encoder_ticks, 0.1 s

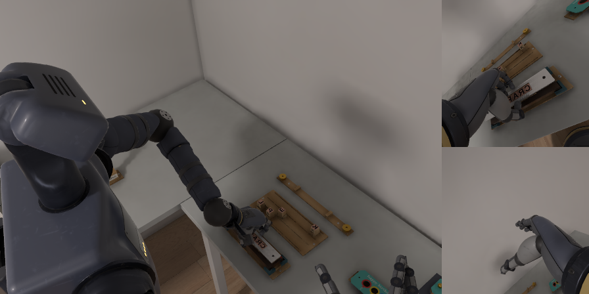R joints -22 35 38 142 -100 32 -117, 418 -277 1305, 50 87 3, 85 -50 20, 96, tips 15 -12 123, 21 106 124, 4 106 125, -13 107 122, -28 104 102. L joints 53 38 -101 112 11 -79 104, 429 132 858, -2 1 -100, -98 -18 2, 19, tips 17 -22 107, 17 -68 108, 7 -45 63, -10 -42 56, -22 -41 51. Torso joints 830. Camera 145 -516 1878, 24 70 -67, 90 -42 -12
1800,2443,2480,3667,913,2418,716,96,15,-12,123,21,106,124,4,106,125,-13,107,122,-28,104,102,2646,2484,895,3327,2175,1149,3230,19,17,-22,107,17,-68,108,7,-45,63,-10,-42,56,-22,-41,51,830

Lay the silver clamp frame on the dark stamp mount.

1801,2443,2480,3666,913,2417,715,96,15,-12,123,21,106,124,4,106,125,-13,107,122,-28,104,102,2639,2480,894,3315,2169,1156,3232,4,16,-27,105,18,-61,105,7,-45,63,-11,-42,57,-21,-41,52,830
